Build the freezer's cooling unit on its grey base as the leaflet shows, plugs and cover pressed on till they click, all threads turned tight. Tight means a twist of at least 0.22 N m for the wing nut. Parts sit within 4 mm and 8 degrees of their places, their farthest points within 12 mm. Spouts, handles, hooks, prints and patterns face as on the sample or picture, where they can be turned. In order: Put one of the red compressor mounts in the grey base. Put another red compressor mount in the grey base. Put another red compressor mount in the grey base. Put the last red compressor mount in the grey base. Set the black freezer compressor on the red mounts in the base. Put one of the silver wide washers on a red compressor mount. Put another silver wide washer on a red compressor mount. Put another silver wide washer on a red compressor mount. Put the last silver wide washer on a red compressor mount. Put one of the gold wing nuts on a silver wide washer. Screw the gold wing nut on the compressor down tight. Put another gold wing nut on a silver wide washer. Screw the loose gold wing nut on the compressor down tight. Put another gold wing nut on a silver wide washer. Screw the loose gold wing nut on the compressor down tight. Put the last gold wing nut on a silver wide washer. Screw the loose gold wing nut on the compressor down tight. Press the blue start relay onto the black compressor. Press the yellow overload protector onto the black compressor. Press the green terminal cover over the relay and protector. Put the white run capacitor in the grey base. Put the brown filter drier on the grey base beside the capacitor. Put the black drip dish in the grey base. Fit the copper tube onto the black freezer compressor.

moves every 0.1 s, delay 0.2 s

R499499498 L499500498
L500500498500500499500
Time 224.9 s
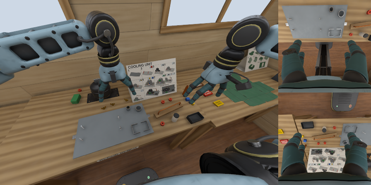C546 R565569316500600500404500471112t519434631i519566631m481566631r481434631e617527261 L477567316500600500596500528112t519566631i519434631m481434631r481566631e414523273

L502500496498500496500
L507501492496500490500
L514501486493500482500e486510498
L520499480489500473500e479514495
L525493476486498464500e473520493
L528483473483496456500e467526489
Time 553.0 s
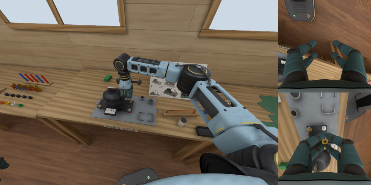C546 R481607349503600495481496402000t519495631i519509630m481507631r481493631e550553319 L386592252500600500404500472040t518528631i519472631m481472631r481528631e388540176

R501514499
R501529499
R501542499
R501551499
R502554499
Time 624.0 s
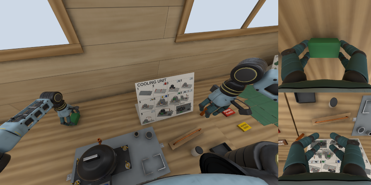C546 R581593311499600500404499472026t518479631i519521631m481521631r481479631e623551247 L384647331500600500508500400072t518543631i519455631m481455631r481543631e390577255

L500493498
L502484496500502500500
L510470488500510500500
L519459478500520500500
L527451468500529499500e475480470
L531446463500533499500e477479469
L534444460499536499500e480478471
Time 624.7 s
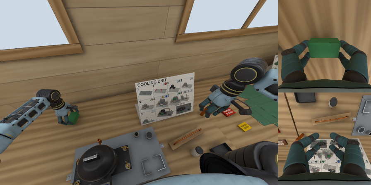C546 R582593310499600500404499472026t518479631i519521631m481521631r481479631e623551247 L388636326499600501495501400072t518543631i519455631m481455631r481543631e384573248

L534444460499536499500
L534444461499536499500
L534444461499536500500
L534443461499537500500
L534444461498537500500
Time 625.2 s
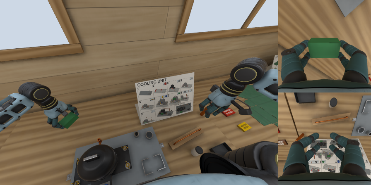C546 R581593311499600500404499472026t518479631i519521631m481521631r481479631e623551247 L402613311500600502446501416072t518543631i519455631m481455631r481543631e377564237

L533445462498535499500
L531449464498533499500
L527456469499529499500e498480499
L522464474499524500500e499479501
L515473481499517500500e499484501
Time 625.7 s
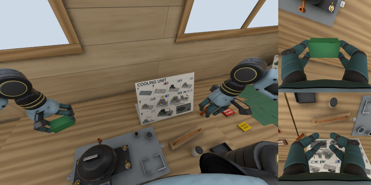C546 R581593311499600500404499472026t518479631i519521631m481521631r481479631e623551248 L416590295500600501412501453072t518543631i519455631m481455631r481543631e375558234

L510482487499511500500e500489502
L505490493499506499500
hold
L501499498
L500500498
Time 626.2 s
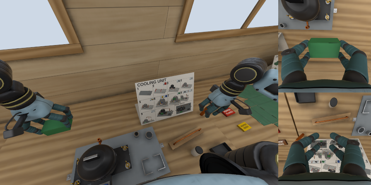C546 R581593311499600500404499472026t518479631i519521631m481521631r481479631e623551248 L421581289500600501404500472072t518543631i519455631m481455631r481543631e375553234

hold
B499500500
B493497501
B483492501
B470486501
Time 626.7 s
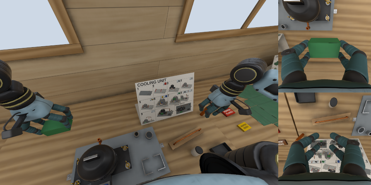C546 R582593311499600500404499472026t518479631i519521631m481521631r481479631e623551247 L421581289500600500404501473072t518543631i519455631m481455631r481543631e375553234

B459481500
B450477500
B444475501
B441473501
B441473501
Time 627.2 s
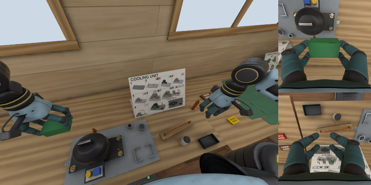C546 R582593310499600500404499472026t518479631i519521631m481521631r481479631e621551249 L422581288501600500404501473072t518543631i519455631m481455631r481543631e373553236

B445475501
B451478501
B459481501
B470486500
B482492500
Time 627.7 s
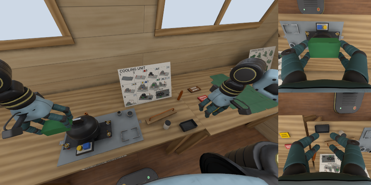C546 R581593311499600500404499472026t518479631i519521631m481521631r481479631e622551249 L421581289500600500404500473072t518543631i519455631m481455631r481543631e374553235

hold
hold
hold
hold
hold
